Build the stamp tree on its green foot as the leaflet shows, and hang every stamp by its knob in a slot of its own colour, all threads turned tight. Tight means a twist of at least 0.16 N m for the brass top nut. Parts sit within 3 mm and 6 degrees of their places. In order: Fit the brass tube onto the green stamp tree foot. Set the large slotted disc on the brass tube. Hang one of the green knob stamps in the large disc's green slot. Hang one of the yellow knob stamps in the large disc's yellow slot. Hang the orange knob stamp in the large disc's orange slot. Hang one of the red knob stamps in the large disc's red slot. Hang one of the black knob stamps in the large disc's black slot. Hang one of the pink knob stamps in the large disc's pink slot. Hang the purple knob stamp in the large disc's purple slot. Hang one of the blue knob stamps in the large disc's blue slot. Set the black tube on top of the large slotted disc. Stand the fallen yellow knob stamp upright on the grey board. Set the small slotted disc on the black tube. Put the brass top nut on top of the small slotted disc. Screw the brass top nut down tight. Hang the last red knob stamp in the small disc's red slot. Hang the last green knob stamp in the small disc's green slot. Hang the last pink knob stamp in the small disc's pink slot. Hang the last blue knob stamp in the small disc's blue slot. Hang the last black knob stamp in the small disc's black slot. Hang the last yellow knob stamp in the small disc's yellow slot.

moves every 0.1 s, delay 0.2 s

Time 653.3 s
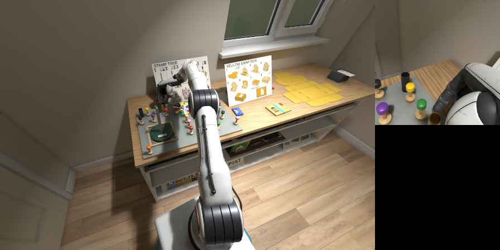C546 R460649445478590463415500553013t521543677i522593678m509562605r486557594l469556585e516577353

R500499499t500505500i500495500
Rt500501500i500495500
R500498499t500506498i500495498m500500499r500500499l501500499
R500493499t501512496i502489496m500500496r500500496l501500496
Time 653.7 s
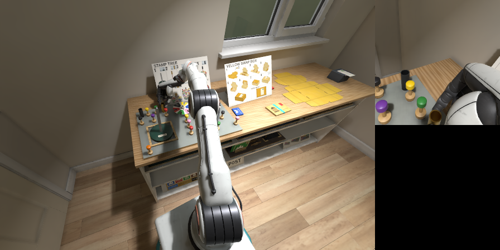C546 R460650445477590463415500553007t521546677i522589679m509562605r486557594l469556585e516577353

R500485499t502519494i503484494m500499495
R501472496500501500500m500500495r500500496l501501496
R502462492500503500500m500500495r500500496l501501496
R503455485501505500500m500500495r500500496
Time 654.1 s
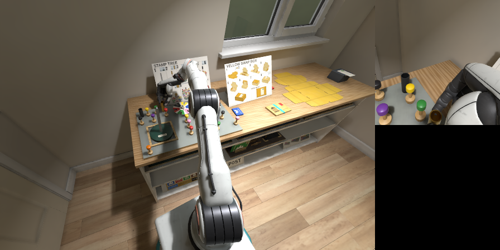C546 R460646445477590463415500553005t522548676i522587678m509561601r486557590l470556581e517576353

R504452479500507500500m500500496r500501496l500501497
R505451475500508500500m500500496r500501496l500501497
R505452475500508499500m500500496r500501496l500501497
R505453475500508499500
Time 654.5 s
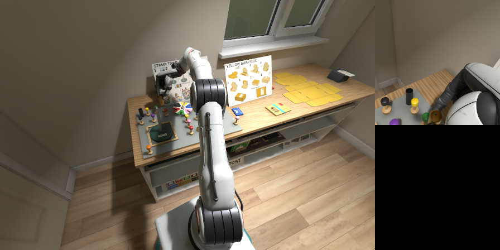C546 R461627438474590466421500561005t522548676i523587678m509562596r486558585l470557577e518562343

R505453474499509500500m500501496r499501497l500501497
R506457469499509500500
R507463464500508499500
R508471457500509499500m500501498r500502499l500501499
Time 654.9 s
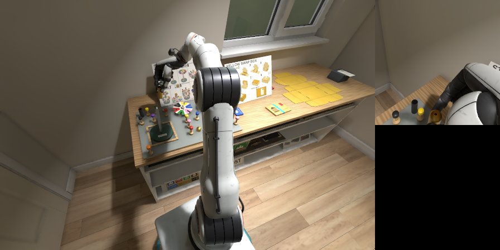C546 R463607428469590470430500571006t522548676i523588678m509562591r486558581l469559574e520545326

R509480453499509500500
R509490453499507500500
R508496459499506499500r499502499
R505499469499504499500
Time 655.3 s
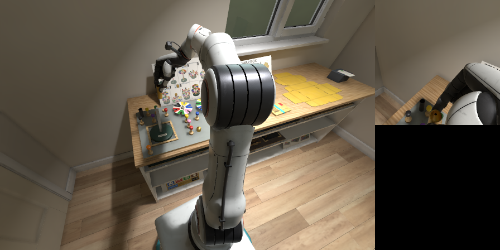C546 R467596409465590475441499581006t522548676i523588678m509564589r486560580l469560572e522533302

R503499481499502499500
R502500492
R501499498
hold
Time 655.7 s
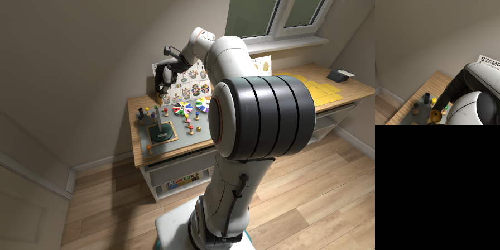C546 R469596398464591477446500584006t522548676i523588678m509564589r485561579l469560572e524529285

hold
R496501497
R491502493
R487503490500500499500
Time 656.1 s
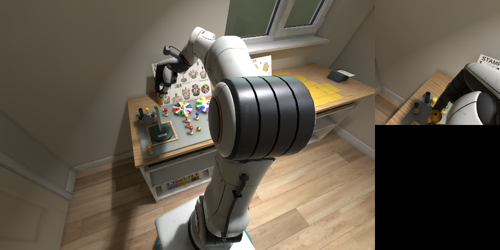C546 R469596398465591476446501584006t522548676i523588678m509564589r485561579l469560572e524529285

R487505490
R491509493500500499500
R497511497
R500509499
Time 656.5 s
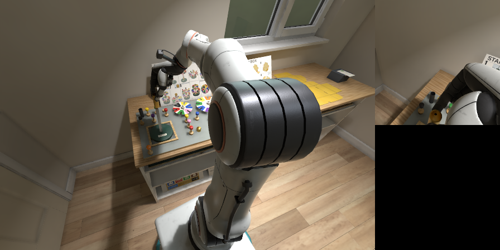C546 R463598394466591476446502584006t522548676i523588678m509564589r485561579l469560572e524529283

R501507500
hold
hold
R501501500
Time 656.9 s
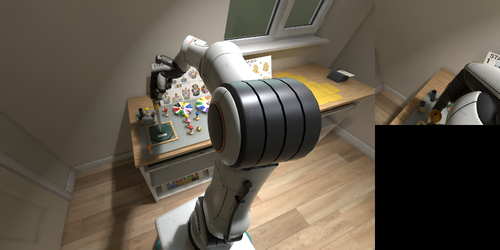C546 R463602394466591476446502584006t522548676i523587677m509564589r485561579l469560572e523529283

R501499500
R501498500499500501500
R501497500
R501498500
R501501500
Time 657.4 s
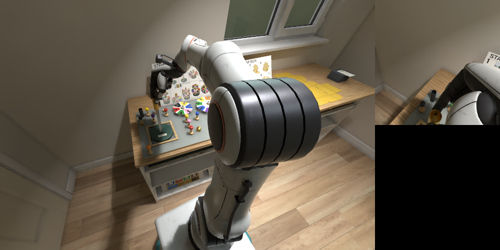C546 R463601394466591476446502584006t522548676i523587677m509564589r485561579l469560572e523529283

R502502500500499500500
R503500501500498500500
R501499501500499500500
R498499500500502500500
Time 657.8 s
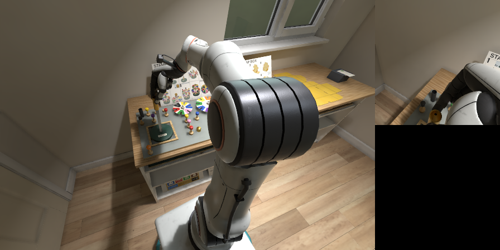C546 R463602394465591475445502584006t522548676i523587677m509564589r485561579l469560572e523529283

R496499497500503500500
R497499496500503500500
R501499496500501500500
R504499498500499500500
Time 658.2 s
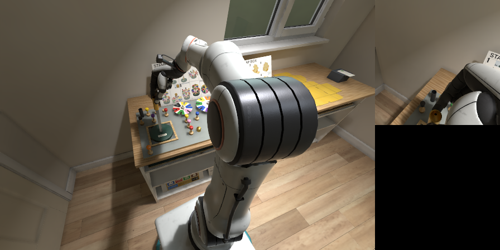C546 R463602394465591476446502584006t522548676i523587677m509564589r485561579l469560572e523529283

R505499501
R504499503500501500500
R501500502500499500500
R497500500500496500500
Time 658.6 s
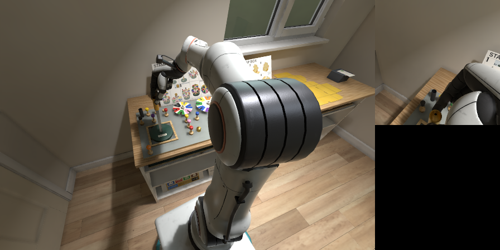C546 R463602394465591476447502585006t522548676i523587677m509564589r485561579l469560572e523529282

R496500499500496500500
R497499497
R500498497500501500500
R503499499500503501500
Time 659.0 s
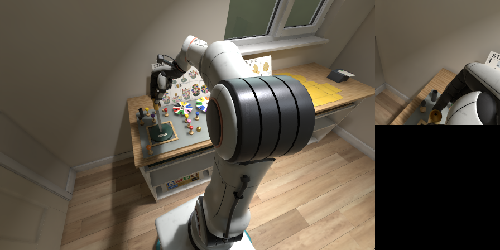C546 R463602394466591475444502583006t522548676i523587677m509564589r485561579l469560572e523529285

R503501500
R502502500500501500500
hold
hold
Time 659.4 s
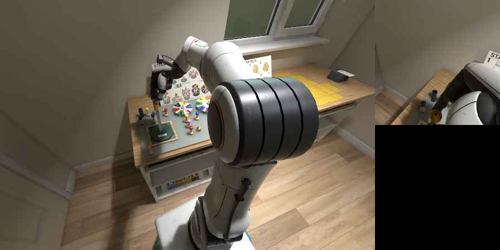C546 R463602394465590475446502584006t522548676i523587677m509564589r485561579l469560572e523529283

hold
R501506499
R501514499
R500525500
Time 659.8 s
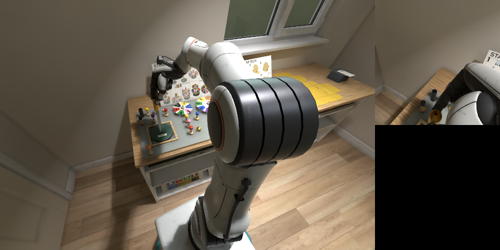C546 R463602394465590475446502584006t522548676i523587677m509564589r485561579l469560572e523529283

R500535500
R500541499
R501543499
R501543500
